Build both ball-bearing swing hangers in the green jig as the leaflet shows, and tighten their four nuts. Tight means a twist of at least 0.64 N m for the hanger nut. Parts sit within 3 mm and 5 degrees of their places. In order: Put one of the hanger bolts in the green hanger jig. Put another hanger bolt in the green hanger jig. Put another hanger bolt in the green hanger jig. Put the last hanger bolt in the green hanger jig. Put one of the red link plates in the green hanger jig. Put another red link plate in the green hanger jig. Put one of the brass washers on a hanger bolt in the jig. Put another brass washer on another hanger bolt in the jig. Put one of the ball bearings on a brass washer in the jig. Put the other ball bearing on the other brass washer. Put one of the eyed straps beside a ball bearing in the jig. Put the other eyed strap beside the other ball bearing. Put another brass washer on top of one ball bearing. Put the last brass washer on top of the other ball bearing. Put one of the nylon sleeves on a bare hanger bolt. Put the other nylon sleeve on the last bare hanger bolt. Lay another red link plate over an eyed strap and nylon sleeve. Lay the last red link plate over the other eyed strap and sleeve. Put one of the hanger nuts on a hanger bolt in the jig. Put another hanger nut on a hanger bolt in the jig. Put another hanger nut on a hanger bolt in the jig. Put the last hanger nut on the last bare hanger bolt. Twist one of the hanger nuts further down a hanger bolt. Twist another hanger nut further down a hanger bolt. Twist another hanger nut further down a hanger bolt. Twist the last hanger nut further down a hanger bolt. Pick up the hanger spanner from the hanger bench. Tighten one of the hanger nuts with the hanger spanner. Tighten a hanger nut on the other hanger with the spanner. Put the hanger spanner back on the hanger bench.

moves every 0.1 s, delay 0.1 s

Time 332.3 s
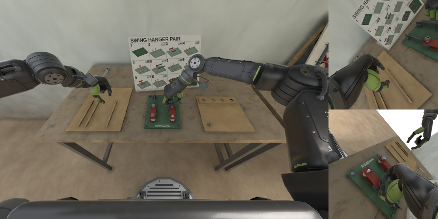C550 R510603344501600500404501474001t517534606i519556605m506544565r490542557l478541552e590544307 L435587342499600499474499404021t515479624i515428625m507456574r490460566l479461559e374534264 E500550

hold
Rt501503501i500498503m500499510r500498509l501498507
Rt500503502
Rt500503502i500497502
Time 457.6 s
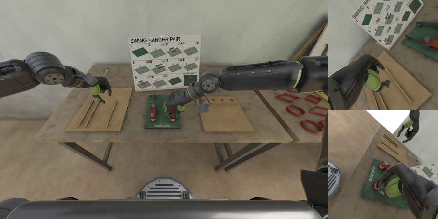C550 R511603328497600501403496524010t515534624i523558625m506561625r490541557l478541551e601526296 L435587343499600499474499404021t515479624i515428625m507456574r490460566l479461559e374533264 E500550

R500499499500519500500t501505499i500499500m500496498r500502499
R501499498500519500500r500501500e485474497
R501499498500520500500t501506499e495495500
R500499498500522500500t501507498m500495498e506516504
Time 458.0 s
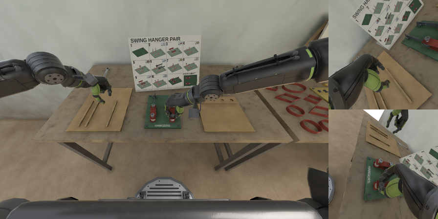C550 R511603328498600502416497554011t514534624i524558625m506562625r490542557l478541551e596516295 L435587343500600499474499404021t515479624i515428625m507456574r490460566l479461559e374533264 E500550

R500499499500523500500t502508498m500494498e509526507
R500499499500525500500t503509497i500498499m500493497
R500499499500533500500t502508498r500501499
R499499499500541500500i499497499e477506517
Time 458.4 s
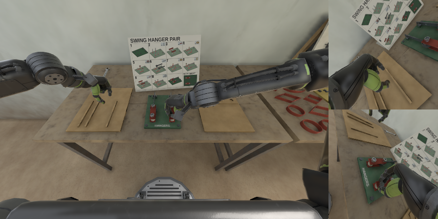C550 R510603327499600502441498580010t515535624i524558625m507562625r490543557l478541551e596524299 L435587343499600499474499404021t515479624i515428625m507456574r490460566l479461559e374533264 E500550

R499499499500544500500
R499499500500545500500e457497519
R500499500500545500500
R500498500500546499500
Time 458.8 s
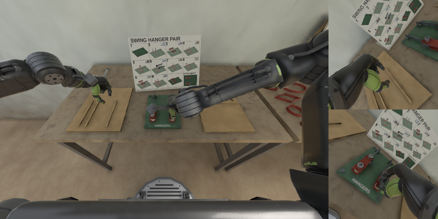C550 R510603328500600502511498599010t515535624i523558625m507561625r490543556l478541551e580524306 L435587343499600499474499404021t515479624i515428625m507456574r490460566l479461559e374533264 E500550

R500499500500546499500e454502513
R501499500500545499500
R501498499499545499500e461502506
R501499499499541499500t503510497i500499500l500501500
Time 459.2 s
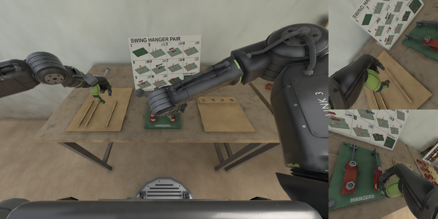C550 R510603328503600501570497571012t511533624i524558625m507561625r490543556l478541551e563526311 L435587343499600499474499404021t515479624i515428625m507456574r490460566l479461559e374533264 E500550

R501499499500525499500t506511497m499494498
hold
Rt509510498i499496499
Rt506509498m500497499
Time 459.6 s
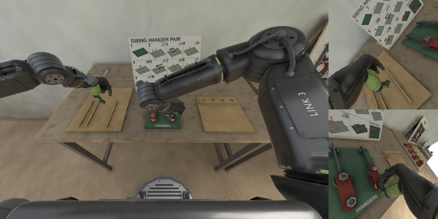C550 R510603328503600501579497561011t511533624i524560626m506559624r490543556l478542551e559527312 L435587343499600499474499404021t515479624i515428625m507456574r490460566l479461559e374533265 E500550

Rt505508498i499496499m500498499
Rt505505499i499499499m500501500r500499502l501499502
Rt505499500i500503500m500504501r500498506l501499503
Rt505495500i500506500m500506501l501497507
Rt505495500i500506500m500506501
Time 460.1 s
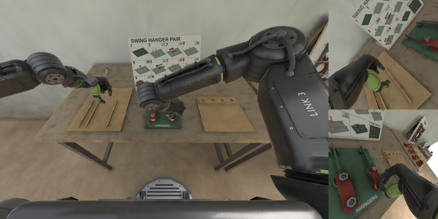C550 R510603328504600501579497561014t511532624i524561625m506561625r490542560l479541553e558527311 L435587343499600499474499404021t515479624i515428625m507456574r490460566l479461559e374533265 E500550

R501499499t504496500i500504500m500504500r500500502
Rt501498500r500500502l500500502
Rr500500502l500500502
R501499498500496500500t499500500r500500502
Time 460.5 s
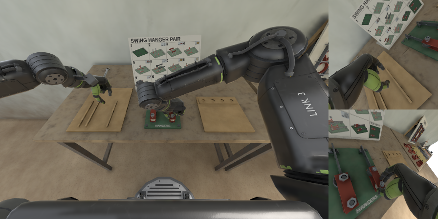C550 R510603328504600500580497560023t516528624i524566625m506566625r490541563l479539558e558527311 L435587343499600499474499404021t515479624i515428625m507456574r490460566l479461559e375533264 E500550

R501499498500479500500r500500502e512492497
R502498499500461500500
R502498498500453500500r500499501
R502499498500453501500e541494490
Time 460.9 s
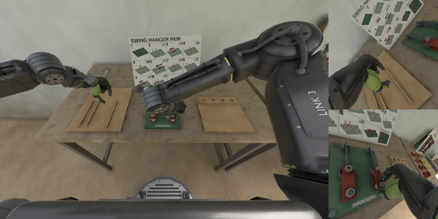C550 R510603328503600502550497587024t515527624i524566625m506566625r490541565l479539560e568524309 L435587343500600499474499404021t515479624i515428625m507456574r490460566l479461559e375533264 E500550

R502499498500453501500
R502499498500453500500e547500485
R502499498500452500500
R502499498500453500500e544503480
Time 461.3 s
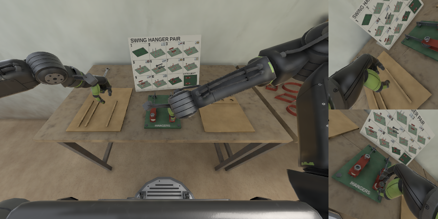C550 R510603328501600503481498598023t515528624i524566625m506566625r490540566l479539560e588523303 L435587343499600500474499404021t515479624i515428625m507456574r490460566l479461559e374533264 E500550

R502499499500456501500
R502499500499458501500e523494483
R502499500499466501500
R501498501500475501500e497481493
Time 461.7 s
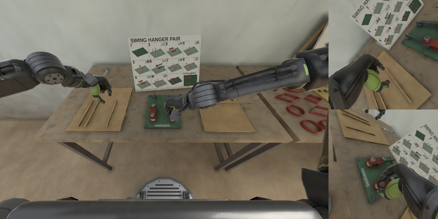C550 R510603327499600502425498566024t515528624i524566625m506566625r490540566l479539560e598521296 L435587343499600499474499404021t515479624i515428625m507456574r490460566l479461559e374533264 E500550

R501499501500480501500
R501499501500482500500
R501499501501482500500e510518502
R501499500501478500500e523545505
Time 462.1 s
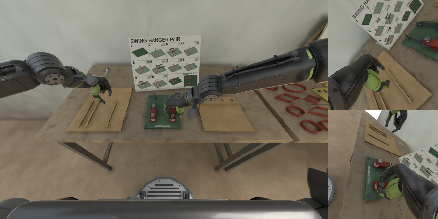C550 R510602328498600502407497537024t515528624i524566625m506566625r490540566l479539560e598519296 L435587343500600499474499404021t515479624i515428625m507456574r490460566l479461559e374533264 E500550

R503500499500474500500e521556507
R503499499500471501500e511552508
R502499500500467500500e501547510
R501500500500460500500
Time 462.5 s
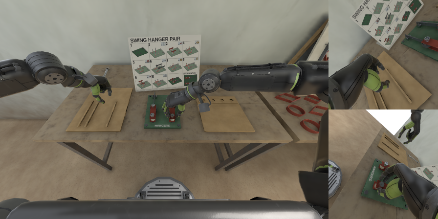C550 R511602328496600501400496502024t515528624i524566625m506566625r490540566l479539560e603541299 L435587343499600500474499404021t515479624i515428625m507456574r490460566l479461559e374533264 E500550

R501500500500454500500
R500499501500452500500
R500499501500452500500e459509522
R500499500501452500500
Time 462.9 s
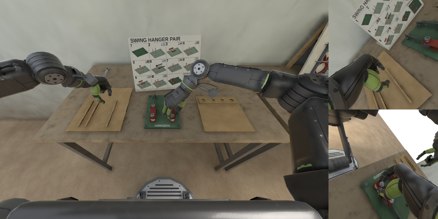C550 R511602328496600498421495438024t515528624i524566625m506566625r490540566l479539560e590550307 L435587343499600499474499404021t515479624i515428625m507456574r490460566l479461559e374533264 E500550

R500499500501452499500e454499517
R500500501501452499500e451491515
R500499501501452499500
R500499501501453499500e456494508
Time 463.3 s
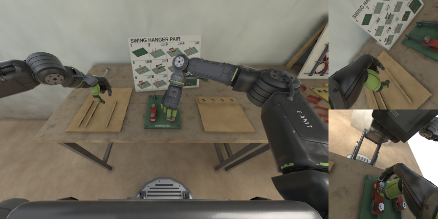C550 R511602329497600495491495401023t515528624i524566625m506566625r490540566l479539560e571549314 L435587342499600499474499404021t515479624i515428625m507456574r490460566l479461559e374533264 E500550

R500499500501463498500e466489504
R501499500502482498500
hold
hold
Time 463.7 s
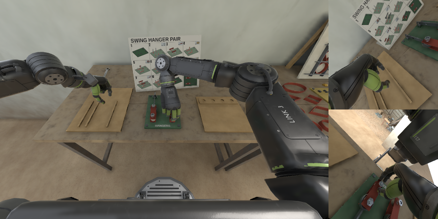C550 R511603329499600495524495403023t515528624i524566625m506566625r490540566l479539560e563546315 L435587342499600499474499404021t515479624i515428625m507456574r490460566l479461559e375533264 E500550

hold
hold
R501499499500505500500
R501499499500510500500
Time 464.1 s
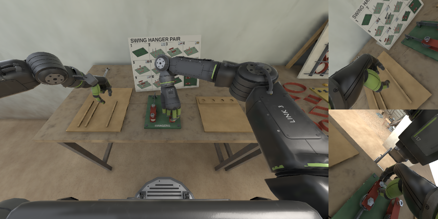C550 R511603329499600495521496402023t515528624i524566625m506566625r490540566l479539560e563546315 L435587342499600499474499404021t515479624i515428625m507456574r490460566l479461559e375533264 E500550

R502499499500514500500
R502500499500517500500
R502499499500519500500
R501499498500518501500
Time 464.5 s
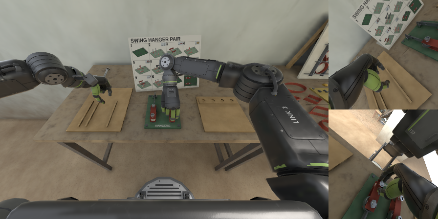C550 R511603329499600495501495400023t515528624i524566625m506566625r490540566l479539560e569548314 L435587342499600499474499404021t515479624i515428625m507456574r490460566l479461559e374533264 E500550

R501499498500513501500e511497498
R501499499500509500500t500505500i500495500m500495500
R501499499501505500500
Ri500494500m500495500
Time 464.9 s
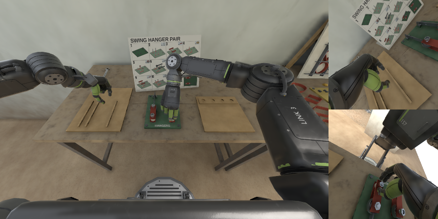C550 R511603329498600496482496402019t515530624i524564626m506564625r490540566l479539560e573547313 L435587342499600499474499404021t515479624i515428625m507456574r490460566l479461559e374533264 E500550

Rt501500500i500499500m500499500
Rt500504499i500498499m500498499r500500499l500500499
Rt501508498i499497499m500496498r500500497l501500497
R501499499500503500500t500505499i499498499m500497499
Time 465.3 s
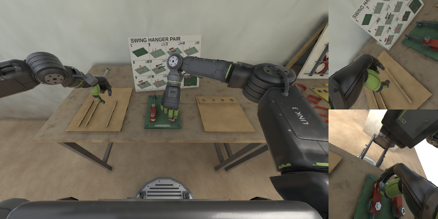C550 R511603329498600496482496402012t515533624i524560625m506562625r490540565l479539559e573547313 L435587342499600499474499404021t515479624i515428625m507456574r490460566l479461559e374533264 E500550

R501499499500520500500t500503499i500499500r500500497
R502499498500537500500t500503499i500499500m500497499r500500497l500500497
R502499498500545501500t500504499i500498500m500496499e542499486
R501499498500547501500t501505498r500500497
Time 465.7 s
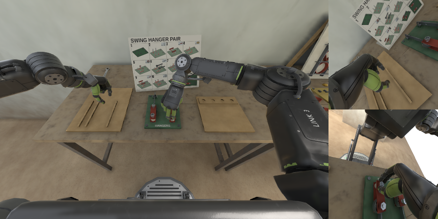C550 R511603328497600497440496420012t515534624i523559625m506562625r490540561l479539555e585547309 L435587342499600499474499404021t515479624i515428625m507456574r490460566l479461559e374533264 E500550

R501499498500547500500t501506498i500498499m500495498l500501498e540490480
R501499498500546500500r500501498
R501499498500546501500t501506499i500497499r500501498l501501498e530480479
R500499498501544501500r500501498l500501498
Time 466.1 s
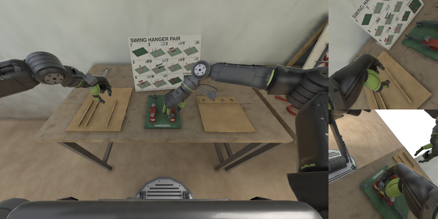C550 R511602328497600500401497486011t515534624i524558625m507561625r490541558l479540553e600541301 L435587343499600499474499404021t515479624i515428625m507456574r490460566l479461559e374533264 E500550

R500499498501537501500
R500499498500530501500t501507498i499498499r499501498e500468491
R500499498500526500500
R500499498500524500500
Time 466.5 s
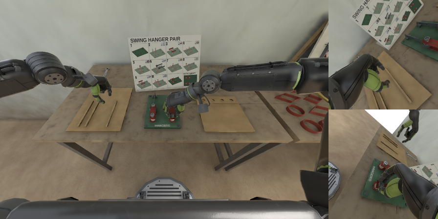C550 R511603328497600501405497531010t515534624i523558624m507561625r490542556l478541552e601527296 L435587343499600499474499404021t515479624i515428625m507456574r490460566l479461559e374533264 E500550

R500499498500523500500e488475497
R500499498500522500500t501504499i500499500r500501500l500501500e498496500
R500499498500522500500t501505499r500501501e505515503
R501499499500523500500t501506498i500498500m499495498e506526506
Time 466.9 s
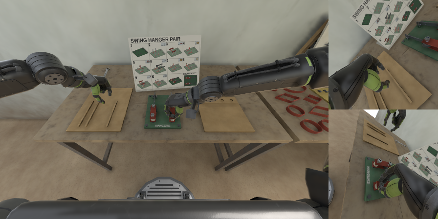C550 R510603327498600502420497560011t515534624i524558625m507561625r490543557l478542552e600523296 L435587343499600499474499404021t515479624i515428625m507456574r490460566l479461559e374533264 E500550

R501500499500531500500t501507498e500527510
R500499499500541500500r500500499
R499499500500546500500m500494498
R499499500500547500500e459499522
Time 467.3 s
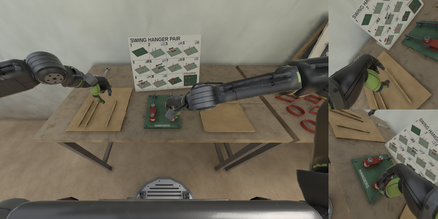C550 R510603328499600502460498591010t515535624i524558625m506561625r490543557l478542552e595531302 L435587343499600499474499404021t515479624i515428625m507456574r490460566l479461559e374533264 E500550

R499499500500547499500
R500499500500548499500e450500520
R500499500500548499500e449496515
R500499500500548499500
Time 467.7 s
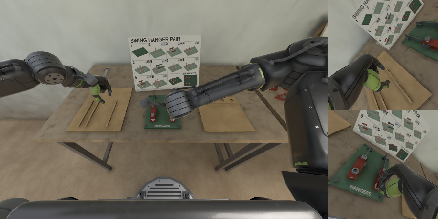C550 R510603328501600502528498596010t515535624i524558625m506561625r490543556l478542551e575529310 L435587343499600499474499404021t515479624i515428625m507456574r490460566l479461559e374533264 E500550

R501499499500547499500e459506509
R501499499499546499500e463501505
R501499499499532499500e473494501
hold
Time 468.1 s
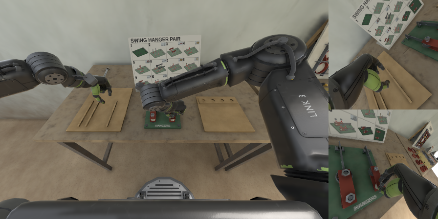C550 R510603328503600500579497562010t515535624i524558625m506561625r490543556l478542551e560529312 L435587343499600499474499404021t515479624i515428625m507456574r490460566l479461559e375533264 E500550

R501499498500502500500
hold
Rt501505499m500495498
Rt501503500i500499500m500496499
Rt500501500i500499500m500498500
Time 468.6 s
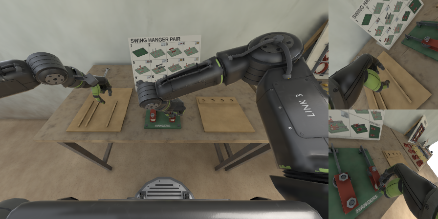C550 R510603328503600500580497560010t516534624i524558625m506562626r490543556l478542551e559529312 L435587343499600499474499404021t515479624i515428625m507456574r490460566l479461559e374533264 E500550

Rt500499500i500501500m500501500
R501499499t500497500i500503500m500503500
Rt500496500i500505500m500504500
Rm500504500
Rm500502500
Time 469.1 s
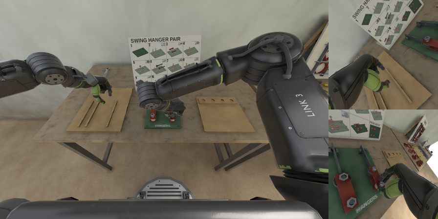C550 R510603328503600500580497560018t516531624i524562625m506566626r490543556l478542551e560529312 L435587343499600499474499404021t515479624i515428625m507456574r490460566l479461559e374533264 E500550

Rt500498500i500503500m500500499r500499504l500499501
Rl501497503
Rr500497505l500499503
R501499499500499500500t500499500r500499505l501499505
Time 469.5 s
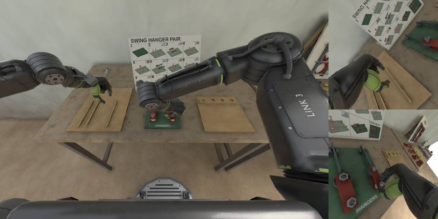C550 R510603328503600500580497560021t515529624i524565625m506566625r490541560l478540554e560529312 L435587343499600499474499404021t515479624i515428625m507456574r490460566l479461559e374533264 E500550

R501499499500484500500r500499505l501500504
R501498498500465500500r500501503l501499504
R502498497500455500500r500500502e531488492
R502499498500453501500l500500502
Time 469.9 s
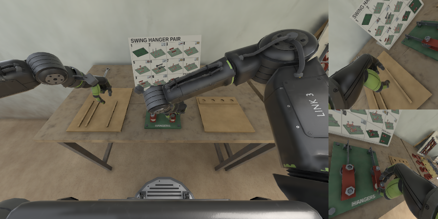C550 R510603328503600501547498588022t515528624i524565625m506566625r490540565l479539559e568526310 L435587343500600499474499404021t515479624i515428625m507456574r490460566l479461559e375533264 E500550

R502499498500453501500r500500501l500500501
R502499498500452500500e547499485
R502499498500452500500
R502499499500453501500e544504480
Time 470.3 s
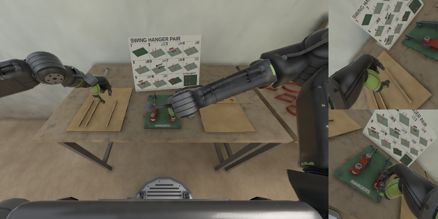C550 R510603327501600502468498595022t515528624i524565625m506566625r490540566l479539559e588525304 L435587343499600499474499404021t515479624i515428625m507456574r490460566l479461559e374533264 E500550

R502499499500455501500
R502499499500457501500e527497482
R502499500500463501500e513487486
R502499501500472501500
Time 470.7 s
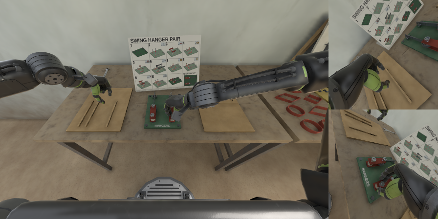C550 R510603327499600502423498564022t515528624i524565625m506566625r490540566l479539559e599523297 L435587343499600499474499404021t515479624i515428625m507456574r490460566l479461559e374533264 E500550

R501499500500477501500
R501499500500478501500e501499498
R501498501500477500500e509520502
R502499500500475500500e516542505
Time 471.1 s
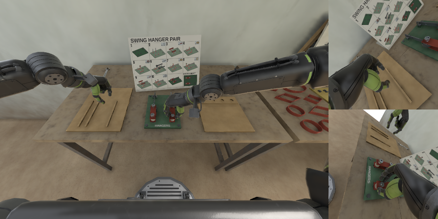C550 R511602328497600502406497535022t515528624i524565625m506566625r490540566l479539559e601524296 L435587343499600499474499404021t515479624i515428625m507456574r490460566l479461559e374533264 E500550

R502500499500473500500e513550507
R502500500500471500500e506550508
R502499500500465500500
R502499500500458500500
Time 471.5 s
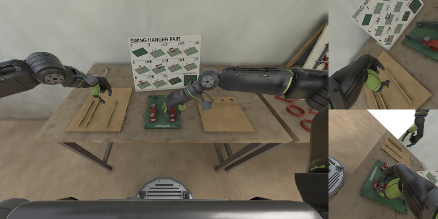C550 R511603328497600500401497490022t515528624i524565625m506566625r490540566l479539559e603544299 L435587343499600499474499404021t515479624i515428625m507456574r490460566l479461559e374533264 E500550

R500499500501453500500
R500499501500452500500
R500499501500452500500
R500500500501452500500e455504520
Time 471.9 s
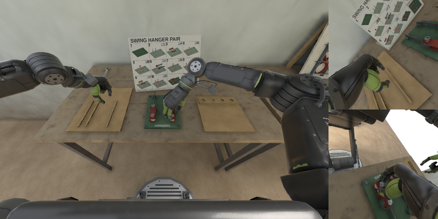C550 R511602328496600497431495428022t515528624i524565625m506566625r490540566l479539559e589552308 L435587342499600499474499404021t515479624i515428625m507456574r490460566l479461559e374533264 E500550

R500500500501452499500e453493516
R500499501501452499500
R500499501501453499500e455494510
R500500500501454499500e458488507
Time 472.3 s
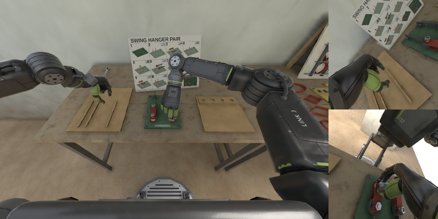C550 R511602328497600495505495400022t515528624i524565625m506566625r490540566l479539559e570550314 L435587342499600499474499404021t515479624i515428625m507456574r490460566l479461559e374533264 E500550

R500499500501468498500e470484503
hold
R502499500501498499500
hold
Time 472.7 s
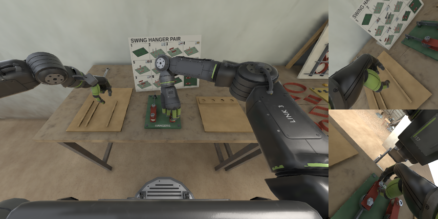C550 R511602329499600495524495403022t515528624i524565625m506566625r490540566l479539559e563546315 L435587342499600499474499404021t515479624i515428625m507456574r490460566l479461559e374533264 E500550

hold
R501500499501503500500
R501500499500507500500
R502499499500508500500
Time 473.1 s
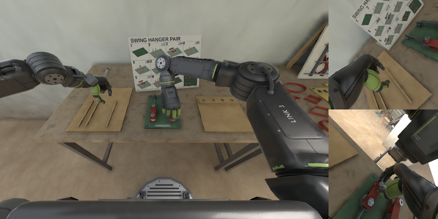C550 R511603329499600495519496402022t515528624i524565625m506566625r490540566l479539559e564546314 L435587342499600499474499404021t515479624i515428625m507456574r490460566l479461559e374533264 E500550

R502499499500507500500t500503500i500497500m500497500
R501499499500505500500t500504500i500495500m500495500
hold
Rt500501500i499499500m500499500
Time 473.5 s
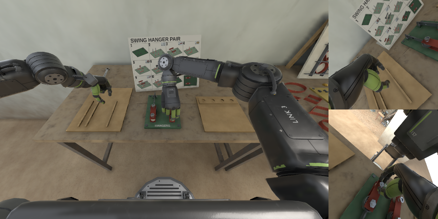C550 R511603329499600495512495401014t516532624i524561625m506562625r490540566l479539559e565547314 L435587342499600499474499404021t515479624i515428625m507456574r490460566l479461559e374533264 E500550

Rt500505499i499499499m500498499r500500498l500500498
Rt500505498i499499499r500500497l501500497
Rt500506498i500497499m500497498
Rt500504499m500497499r500500497l501501497
R501499499500501500500r500500497
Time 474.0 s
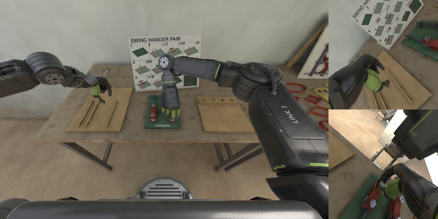C550 R511603329499600495512495401011t516535623i523560624m506562625r490540563l479539557e565547314 L435587342499600499474499404021t515479624i515428625m507456574r490460566l479461559e374533264 E500550

R501499498500516500500l500500498
R502499498501534501500m500496499r500500497l500500498e530499495
R502500498501544501500t500504499l500500498
R502500498500546500500r500501498l500501498
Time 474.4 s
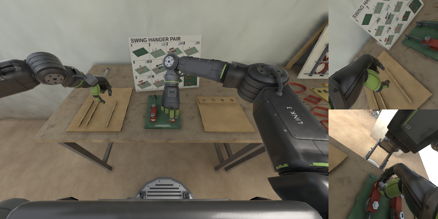C550 R511603329498600497478496402011t515535624i524559624m507562625r490540560l479540554e576547312 L435587342500600499474499404021t515479624i515428625m507456574r490460566l479461559e375533264 E500550

R501500498500546501500t501504499e542499486
R501500498500546501500r500501499l500501499
R501499497500547501500r500501499e540490480
R501500497500546500500
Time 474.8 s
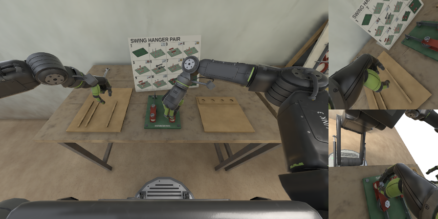C550 R511603328497600498421496439010t515535624i524559624m507562625r490541558l478541552e594545305 L435588342499600499474499404021t515479624i515428625m507456574r490460566l479461559e374534264 E500550

R501500498500546500500
R500500498501544501500e520473482
R500500498501537501500e508464486
R500499498500529501500
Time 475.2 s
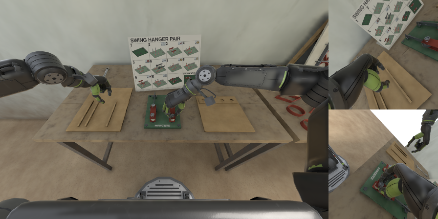C550 R511602328497600501400497502010t515535624i524559624m507561625r490542558l478541552e602533298 L435587343499600499474499404021t515479624i515428625m507456574r490460566l479461559e374533264 E500550

R500500498500524500500e492464493
R500500498500523500500
R500499498500522500500e481463495
R500499498500521500500e490482498
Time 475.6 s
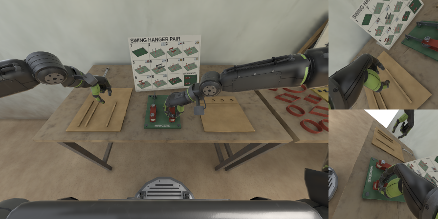C550 R511603328497600502407497538010t515535624i524559624m507562625r490542558l478541552e597517295 L435587343499600499474499404021t515479624i515428625m507456574r490460566l479461559e374533264 E500550

R500500498500520500500e502505502
R501500499500520500500e508519505
R501500499500522500500
R500500499500531500500
